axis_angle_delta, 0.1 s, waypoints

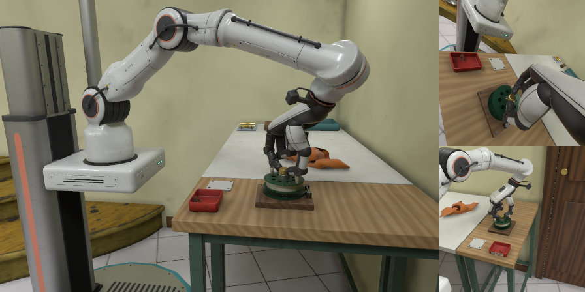R 612 -157 67, -1 0 -100, -60 80 1, 12, tips 24 43 154, 25 88 156, 9 64 89, -14 61 80, -31 59 73. Base. Camera 564 -910 310, -15 96 -22, 99 15 -2

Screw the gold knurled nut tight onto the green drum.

position: 0.0 0.0 0.9; rotation: 0.43 -0.45 -0.78 0.6; gripper: 2.3; thumb: 0.0 -0.9 0.2; index: -0.1 0.9 0.0; middle: 0.0 -0.2 1.0; ring: 0.0 -0.4 0.5; little: 0.1 -0.4 0.5
base: 0.0 0.0 0.0
